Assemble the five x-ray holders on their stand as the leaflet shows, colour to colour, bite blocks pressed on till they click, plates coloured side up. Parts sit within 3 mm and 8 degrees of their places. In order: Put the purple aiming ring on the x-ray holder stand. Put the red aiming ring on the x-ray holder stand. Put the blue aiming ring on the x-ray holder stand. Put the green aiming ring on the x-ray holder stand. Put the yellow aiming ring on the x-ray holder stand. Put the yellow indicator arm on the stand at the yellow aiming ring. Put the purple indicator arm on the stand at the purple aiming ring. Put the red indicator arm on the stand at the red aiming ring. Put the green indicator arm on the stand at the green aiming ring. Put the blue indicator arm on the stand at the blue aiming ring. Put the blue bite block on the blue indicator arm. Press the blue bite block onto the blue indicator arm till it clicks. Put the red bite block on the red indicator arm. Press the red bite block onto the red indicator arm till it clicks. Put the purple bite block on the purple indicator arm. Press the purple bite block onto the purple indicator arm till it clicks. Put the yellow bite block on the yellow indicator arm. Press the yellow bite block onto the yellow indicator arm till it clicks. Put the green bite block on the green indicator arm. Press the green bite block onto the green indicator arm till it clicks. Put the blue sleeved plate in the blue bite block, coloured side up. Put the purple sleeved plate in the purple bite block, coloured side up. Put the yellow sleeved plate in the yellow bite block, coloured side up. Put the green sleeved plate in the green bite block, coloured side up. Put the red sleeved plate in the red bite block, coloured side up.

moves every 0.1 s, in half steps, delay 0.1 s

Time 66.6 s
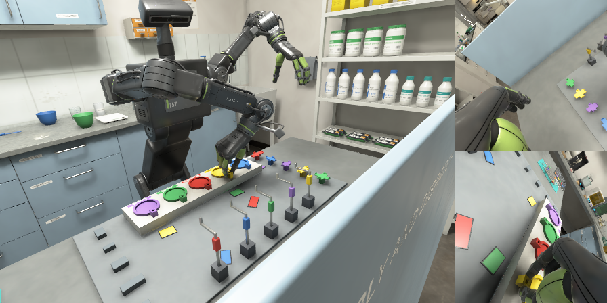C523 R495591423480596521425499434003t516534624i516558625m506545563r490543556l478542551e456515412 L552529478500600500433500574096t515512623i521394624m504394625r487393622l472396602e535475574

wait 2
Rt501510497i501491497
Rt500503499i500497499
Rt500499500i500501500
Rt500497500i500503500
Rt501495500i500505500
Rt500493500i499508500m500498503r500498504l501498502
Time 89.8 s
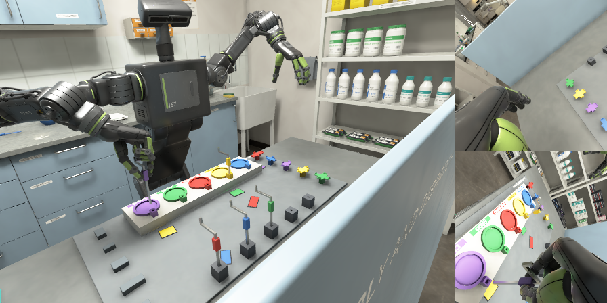C523 R446565379528591469574500567001t515535624i516557625m507545563r490542556l478542551e350526408 L552529478500600500433500574096t515512623i521394624m504394625r487393622l472396602e535476574

R500498503
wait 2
R498502501
R498506501503502500500
R500506500
R501506502503502500500
R501508502502502499500
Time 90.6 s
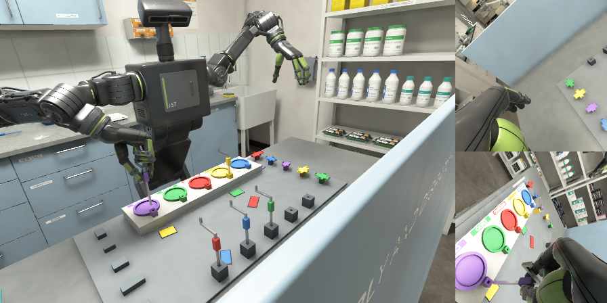C523 R446567379528591470575499566001t515535624i516557625m507545563r490542556l478542551e350526408 L552529478500600500433500574096t515512623i521394624m504394625r487393622l472396602e535476574

R500508503502502499500
R498506501
R498506501
R501508502t502513496r500501500
R501510502
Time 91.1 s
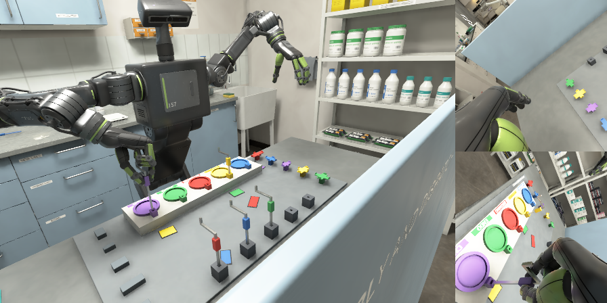C523 R446570379528592471576498565001t515535624i516557625m507545563r490542556l478542551e350527408 L552529478500600500433500574096t515512623i521394624m504394625r487393622l472396602e535476574

R500510503
R498508501
R498508501
R500508503
R500510503
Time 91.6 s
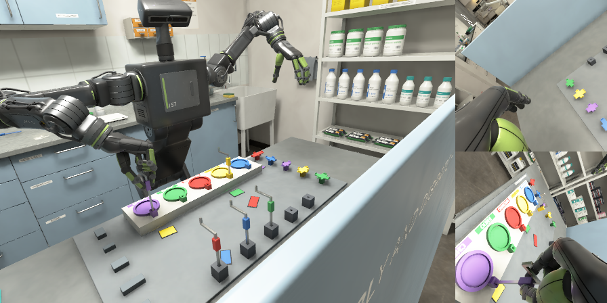C523 R446573379528592471576498565001t515536624i516557625m507545563r490543556l478542551e350527408 L552529478500600500433500574096t515512623i521394624m504394625r487393622l472396602e535476574

R500510503
R501508502
R500508503
R498508501
R498508501
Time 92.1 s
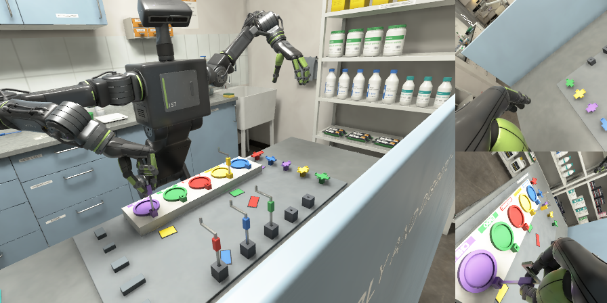C523 R446576379528592471576498565001t515536624i516557625m507545563r490543556l478542551e350527408 L552529478500600500433500574096t515512623i521394624m504394625r487393622l472396602e535476574

R500508503
R500510503
R500510503
R501508502
R501508502
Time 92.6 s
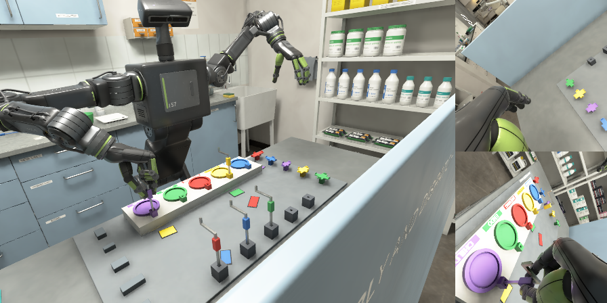C523 R446579379528592471576498565001t515536624i516557625m507545563r490543556l478542551e350528408 L552529478500600500433500574096t515512623i521394624m504394625r487393622l472396602e535476574

R498508501
R498504501
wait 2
Rt501506498i501494498
Rt501500500i500499500
Rt500498500i500502500
Rt500496500i499504500
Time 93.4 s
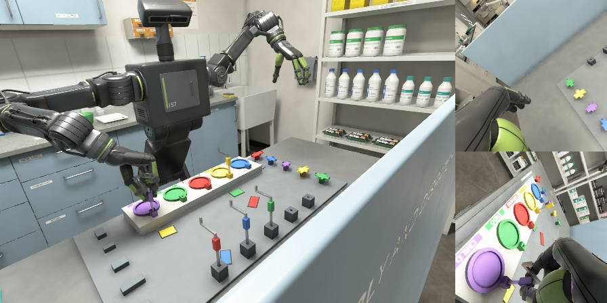C523 R446580379528592471576498565003t515534624i516559625m507545563r490543556l478542551e350528408 L552529478500600500433500574096t515512623i521394624m504394625r487393622l472396602e535476574

Rt500494500i499507500m500500502r500499502l500499501
Rm500500504r500500504l500500503
Rm500499504r500499504l500499504
Rm499499507l501497504
Rm499500504r500497504l501498505
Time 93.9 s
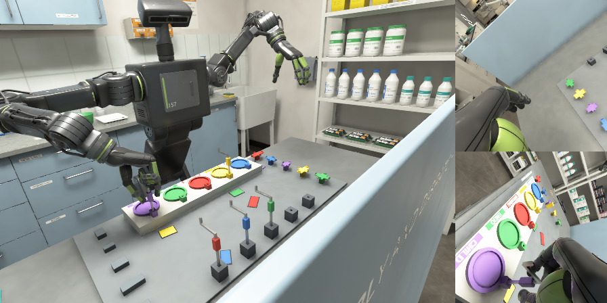C523 R446580379528592471576498565011t515528624i515566626m507544568r490542560l478540555e350528408 L552529478500600500433500574096t515512623i521394624m504394625r487393622l472396602e535476574

Rm500501504r500498504
Rm500500502r500499504l500500502
Rm500500502l500500501
Rm500500502r500500502l500500501
R496488505t500498500i500502500m500500502
R491472512
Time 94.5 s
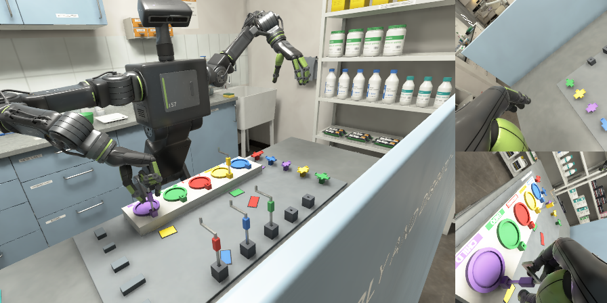C523 R446580379528592471576498565012t515528624i515566626m506544573r490540566l479539559e350528408 L552529478500600500433500574096t515512623i521394624m504394625r487393622l472396602e535476574

R488458514i500501500
R487454515500500500500
R495452506
R514450489
R542460463
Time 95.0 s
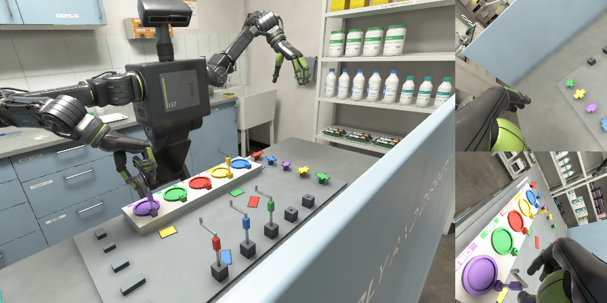C523 R444569380528592471576498565015t515526624i515568626m506544574r490540566l478539560e349527409 L552529478500600500433500574096t515512623i521394624m504394625r487393622l472396602e535476574

R568480437497500500500e571496445
R584496422e589496439
R589504416496498498500e600500443
R586510418e603504450
R584510420494500499500e608504460
